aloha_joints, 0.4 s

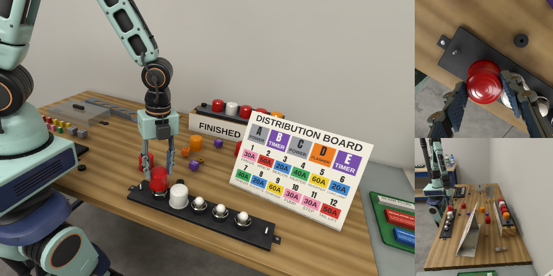R joints 50 18 -12 133 8 30 -117, 198 -297 113, 0 2 -100, 75 -66 -1, 51. Torso joints 436. Base. Camera -302 -611 558, 82 29 -49, 37 -93 8
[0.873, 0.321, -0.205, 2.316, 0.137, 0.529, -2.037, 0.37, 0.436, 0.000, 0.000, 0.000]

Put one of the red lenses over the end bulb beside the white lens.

[0.886, 0.401, -0.189, 2.324, 0.173, 0.439, -2.070, 0.33, 0.436, 0.000, 0.000, 0.000]
